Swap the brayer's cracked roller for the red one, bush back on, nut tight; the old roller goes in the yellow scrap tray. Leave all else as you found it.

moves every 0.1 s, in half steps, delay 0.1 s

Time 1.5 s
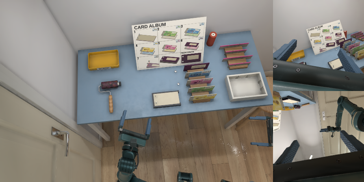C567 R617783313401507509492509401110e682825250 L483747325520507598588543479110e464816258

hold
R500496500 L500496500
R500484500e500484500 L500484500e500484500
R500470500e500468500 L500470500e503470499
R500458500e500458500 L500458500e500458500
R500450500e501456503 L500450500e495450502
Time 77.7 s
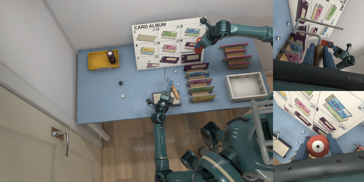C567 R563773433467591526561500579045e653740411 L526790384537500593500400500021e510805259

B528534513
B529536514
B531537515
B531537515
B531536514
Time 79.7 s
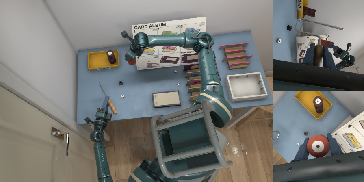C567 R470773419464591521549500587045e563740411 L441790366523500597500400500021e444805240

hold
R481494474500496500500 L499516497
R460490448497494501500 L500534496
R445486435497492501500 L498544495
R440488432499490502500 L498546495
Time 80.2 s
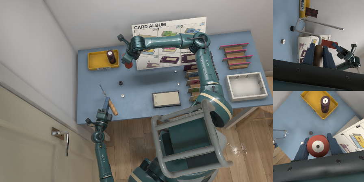C567 R464772412463591518546501589045e558739411 L440795365523500597500400500021e446807239

R434490432499490502500 L500542496
R429492432499492502500 L500536496
R427494438499492502500 L499522497500502500500
R427496442499490502500
R425498446499490502500 L500500500
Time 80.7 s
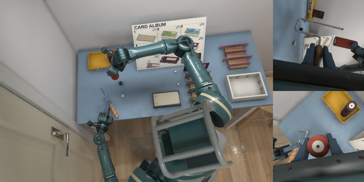C567 R445770394460591514538502593045e539737406 L440804364523500597500400500021e452811240

R428500449499492502500
R440502458501492503500
R453504468501494503500
R469504480499496502500
R482506490
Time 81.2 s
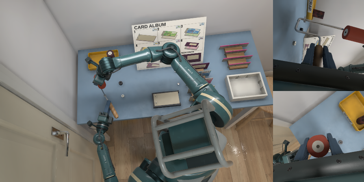C567 R428771382458590511531503595045e522736397 L440804364523500597500400500021e452811240

R493504497
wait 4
R502498501
hold
R503498499
hold
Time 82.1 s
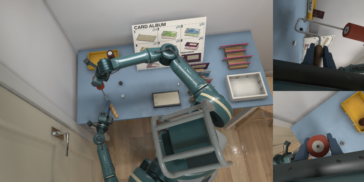C567 R426771382458590511531503595045e520737395 L440804364523500597500400500021e452811240

hold
hold
R498504499501500498500
R495510496503500497500
R496514494
R497516497501500498500
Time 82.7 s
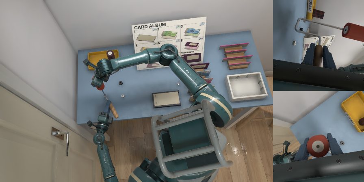C567 R426772381459591511531502595045e519737395 L440804364523500597500400500021e452811240

R501514498
R501512498
R502506496
R502502494
R502500501
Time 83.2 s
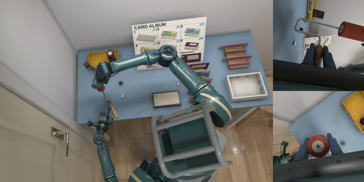C567 R426776381460591512531501595045e519738395 L440804364523500597500400500021e452811240

R499500508
R497500503
R496500494
R502500494502500501500
R509500500
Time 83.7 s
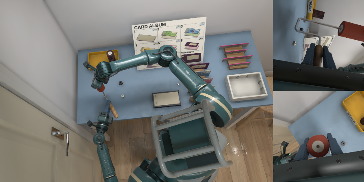C567 R425776381460591512531501595045e518739394 L440804364523500597500400500021e452811240

R506504502
R497506501
hold
hold
hold
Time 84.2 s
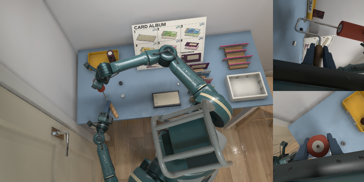C567 R426777381460591512531501595045e519739395 L440804364523500597500400500021e452811240

R500528500
R500560500
R500578500
R500580500
R501572498
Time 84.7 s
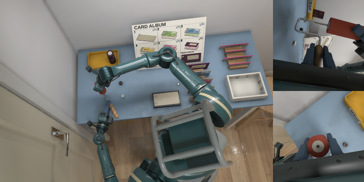C567 R426788381460591512531501595045e519744395 L440804364523500597500400500021e452811240

R503566499
R505560498
R501530498501498498516
R501512498
hold
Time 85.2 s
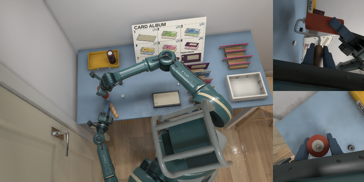C567 R426803381460591512530501595049e519752395 L440804364523500597500400500021e452811240

R500500500500502500500
hold
hold
hold
R515470496
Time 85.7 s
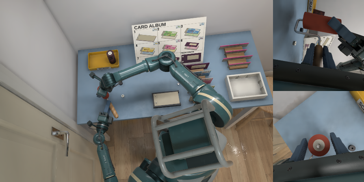C567 R426803381460591512531501595061e519752395 L440804364523500597500400501021e452810240

R527440492
R532430492
R531438494500500500490
R540456498499500497500
R554476502498500495500
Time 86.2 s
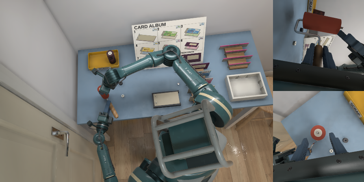C567 R433789379460591512531501595052e524745399 L440804364523500597500400500021e452810240

R566502505498500495500
R571528507499500493500
R567554505499502493500
R555570504499502493500
R540580502497500492500
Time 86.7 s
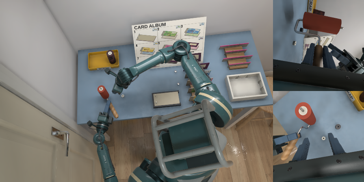C567 R451795380465593512532500595051e537746405 L440804364523500597500400501021e452810240

R530584502497500492500
R520578500
R513568501500500496500
R506550501
R503534499499500497500
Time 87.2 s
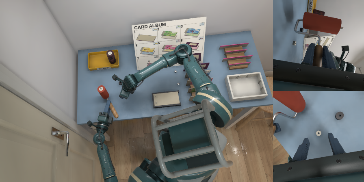C567 R457816380470595510532500595051e541755406 L440804364523501597500400501021e452810240

hold
R500504500
hold
hold
R495514502500500500482
R490530502
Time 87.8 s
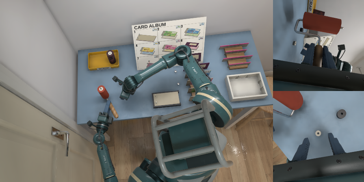C567 R457819380471595510532500595050e541758406 L440804364523500597500400501021e452810240

R488534502
R488530502
R492524503
R495516502500500500468
R498508499
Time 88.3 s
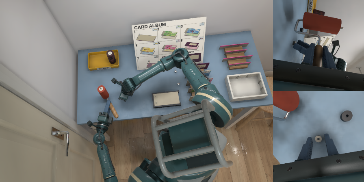C567 R455828381471595510532500595028e538761404 L440804364523500597500400501021e452810240

hold
hold
hold
R500470500 L500500500499500508500
R497438501 L500500500496500514500
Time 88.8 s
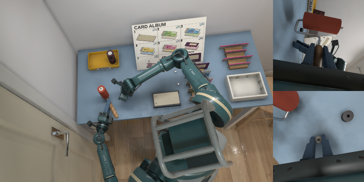C567 R455828381471595510532500595017e538762404 L440805364523501597501400501021e452810240

R493416501499500502500
R487406499497500501500
R481404498
R472402499
R459410500
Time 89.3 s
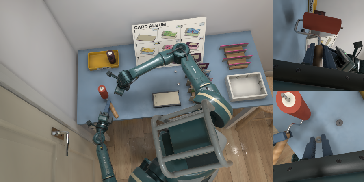C567 R451803381470595508532501595017e537752405 L440805364523504597506400503021e450809239

R448418499498498499500
R435436498
R429454498499500502500
R436478496
R448498499
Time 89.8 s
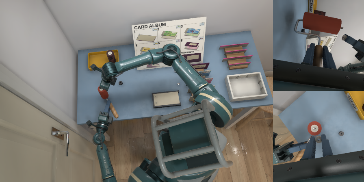C567 R434785380471595507531503595017e523742398 L440805364523504597506400503021e450809239

R467510501
R485512500
R496508500
hold
hold
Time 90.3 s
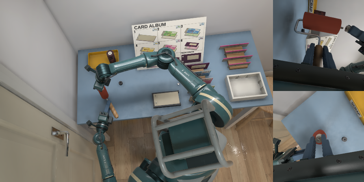C567 R428787380470595507531503595017e517742394 L440805364523504597506400503021e450809239

R500500500
hold
R501508498497498501500
R503516499494498504500
R502518501495500502500
R500514500
R500508496
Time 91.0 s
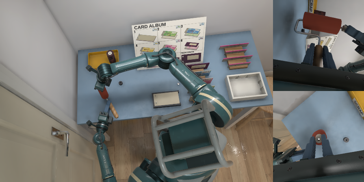C567 R429790381469595504530506595017e518744395 L440805364523504597506400503021e450809239

R502504494
R502502501
R499502506
R497502503
R496500494
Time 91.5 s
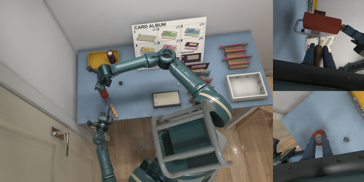C567 R429791381469595504530506595017e518745395 L440805364523504597506400503021e450809239

R502500496
R506500501
R506504502
R502508501
R498510499
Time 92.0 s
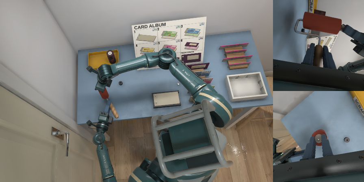C567 R429791380468595504530506595017e519745395 L440805364524504597506400503021e450809239

R496508498 L498498499
R498504499
hold
hold
R500500500500500500513
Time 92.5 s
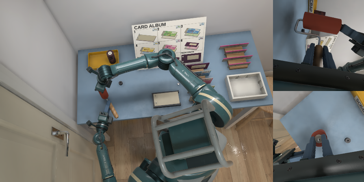C567 R428793380469595504530506595017e518746394 L440805364523504597506400503021e450809239

hold
hold
hold
R504488500
R512470498
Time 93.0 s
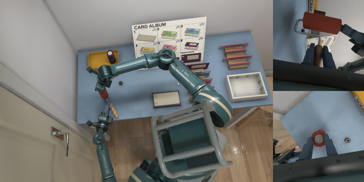C567 R428793380469595504530506595030e518746394 L440805364523504597506400503021e450809239

R522462510499500497520
R534468532499500493500
R546488550498500488500
R556514561498500484500
R556538561497500481500
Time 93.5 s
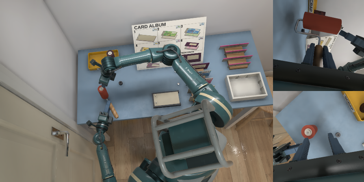C567 R438787388475597503530505595050e523742398 L440805364523504597506400503021e450809239

R551558557497500481500
R544574545499500482500
R533584534499500482500
R525586524498500484500
R516580513499500487500
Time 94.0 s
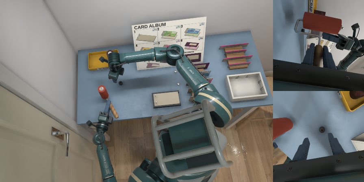C567 R450805401492600501531502595050e529749401 L440805364523504597506400503021e450809239

R510566507500500489500
R506544502500500491500
R501526503
R500510500
hold
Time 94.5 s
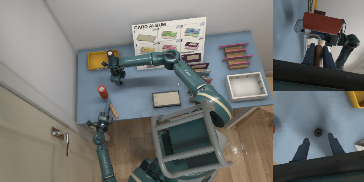C567 R452819403500600500531500595050e526755399 L440805364523504597506400503021e450809239

hold
hold
R500516500500500500490
R498532499
R498536499
R497532501
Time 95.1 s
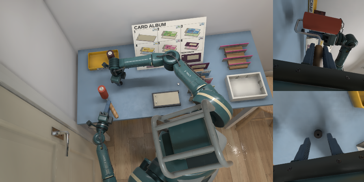C567 R452823402500600500531500595040e525757398 L440805364523504597506400503021e450809239

R498526499
R500516500500498500460
R500506500500500500500
R500502500
hold
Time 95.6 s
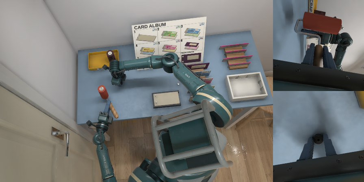C567 R451828403500600500531500595025e525760397 L440805364523504597506400503021e450809239

hold
R501468498
R497434497500498500500
R493410495497496501500
R490402489
